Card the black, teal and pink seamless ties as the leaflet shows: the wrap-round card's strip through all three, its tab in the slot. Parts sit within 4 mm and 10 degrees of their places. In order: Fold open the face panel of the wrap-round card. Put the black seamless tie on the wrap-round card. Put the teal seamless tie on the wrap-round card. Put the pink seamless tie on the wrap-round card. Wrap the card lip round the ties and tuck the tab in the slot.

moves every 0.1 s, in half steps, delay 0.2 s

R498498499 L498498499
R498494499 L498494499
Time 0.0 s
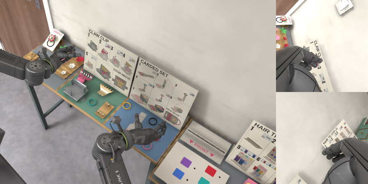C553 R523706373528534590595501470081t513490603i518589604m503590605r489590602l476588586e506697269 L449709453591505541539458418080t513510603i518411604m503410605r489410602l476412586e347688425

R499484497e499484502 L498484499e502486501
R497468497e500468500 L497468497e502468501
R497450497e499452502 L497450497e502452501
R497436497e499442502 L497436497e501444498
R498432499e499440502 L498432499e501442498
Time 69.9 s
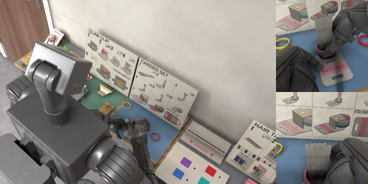C553 R519816434463581546581504559029t513511605i513569605m505537557r492535551l482534546e528769326 L502818422543584466451490414038t513496604i513426605m505463562r492466555l482467550e396771415

R527478484t500493500m500500503r500500502 L499494496
R550462477500502500500m500500504l500500501 L500482500500500500500t500495500i499505500
R572448480500506500500t499492500i500507500r500500502l500500501 L502468507503506497500i501504500
R585438498499512502500t500493500i500507500m500500502l500500501 L502462518510512491500t500495500i502504500
R589434524497518503500t500494500r500500502l500500501e547474524 L505472527514520484500t500496500i501503500
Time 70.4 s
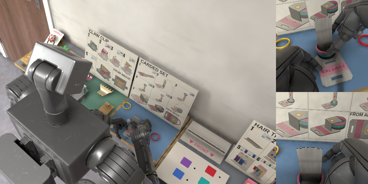C553 R522813432463581546581504559038t513505605i513574605m505537560r492535553l482534547e531768324 L502818422542584465451489414037t513495604i511428605m505463562r492466555l482467550e396771415

R565442546497520503500m500500501l500500501e528484548 L507484534520526479500t500497500i501504500m500500499l501500499
R527454558497518503500 L510490539521528476500t500499500i500502500m499500500l501500500
R486472554499512502500r500499501l501499502 L510494539524530474500t500497500i500503500m500500499
R460486543 L510494539524530472500t500499500i500499500m500500501
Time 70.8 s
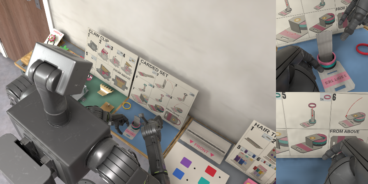C553 R535805433465581548585505553048t513498605i513580605m505537562r492534554l482534548e538764325 L503813425545583467445496417030t513490604i512432605m505463562r492466555l482467550e394769420

R456494529500504500500 L510494539524532472500i500499500
R470498515 L510494539524532472500
L516498533523528476500
R494500500 L524504521520524479500
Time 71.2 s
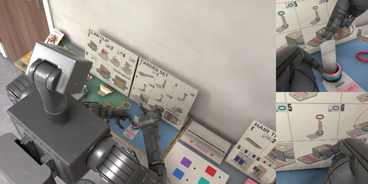C553 R533800442467581549588507547049t513498605i513581605m505537562r492534556l482533550e535766334 L505812432552580469431518430027t513488604i513433605m505463562r492466555l483467550e393765427

L530514506514518484500
L530522491
L527526484
L516526484
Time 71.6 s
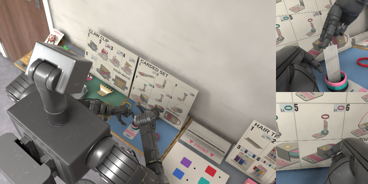C553 R531800443468581549588507547049t513498605i513581605m505537562r492534556l482533550e534766335 L509813437557577470425534443027t513488604i513433605m505463563r492466555l483467550e396763432

L508520488
L502512494
hold
hold
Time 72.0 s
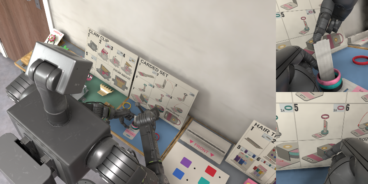C553 R531800443467581549588507547049t513498605i513581605m505537562r492534556l482533550e533766335 L512817435558576470425536445027t513488604i513433605m505463563r492466555l483467550e400765430

Lt498502500
Lt498503500
hold
Lt497504501
R492500487
R478502465500498500500 L499502497
R467506448 Lt496504500
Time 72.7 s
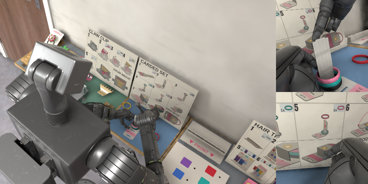C553 R531800443467581549588507547049t513498605i513581605m505537562r492534556l482533550e534766335 L513817435558576470425536445026t514487604i513433605m505463563r492466555l483467550e401766430

R461508440e492506449 Lt496505500
R463514443
R465526448503500499500 Lt496506500
R469538454508500496500 Lt495506499
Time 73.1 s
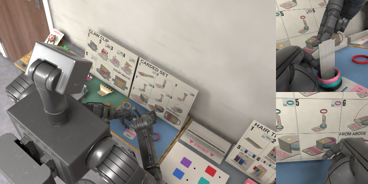C553 R527801437467581549588507547049t513498605i513581605m505537562r492534556l482533550e532767329 L512817435558576470425536445025t514486605i513433605m505463563r492466555l483467550e400766430

R474550459513500492500 Lt495507499
R478554465517500489500
R482556473519500488500
R488552481519500488500t499500500 Lt495507500
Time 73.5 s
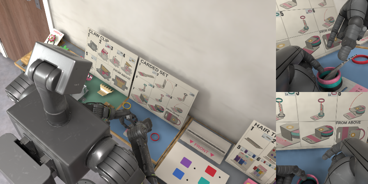C553 R522806429469580552588504547048t513498605i513581605m505537562r492534556l482533550e528769321 L513817435558576470425536445026t513487604i513433605m505463563r492466555l483467550e401766430

R493546489519500488500e460512480
R497534497516500491500e469510491
R501522504511500493500t499500499 Lt495508500
R505512510506500496500
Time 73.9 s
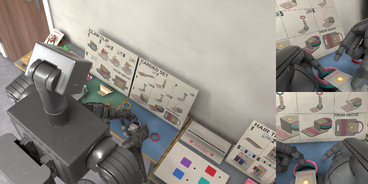C553 R520814426474576560588493547048t513498605i513581605m505537562r492534556l482533550e521771315 L513817434558576470425536445026t513487604i513433605m505463563r492466555l483467550e401766430

R509506516503500497500
R511500517503500497500t499501500 Lt494508500
R511500517
R509498516503500497500t498503501
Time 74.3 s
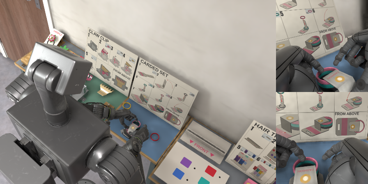C553 R520817427476574563587488547050t513496604i513581605m505537562r492534556l482533550e519772316 L513817435558576470425536445027t513487604i513433605m505463563r492466555l483467550e401766430

R510498514 Lt494509500
R507496511t498504501
R504494508
Rt499506501
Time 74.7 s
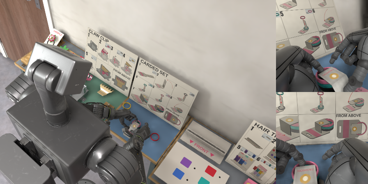C553 R522817430477573564587486547051t513496604i513581605m505537562r492534556l482533550e519772318 L513817435558576470425536445027t513487604i513432605m505463563r492466555l483467550e401766430

Rt499506501 Lt494509500i500502500
R500496500t499506501 Lt496504500
Lt499498500i501504500m500500498r500500499l500500499
Rt500505500 Lt500497500m500500497r500500498l500500498
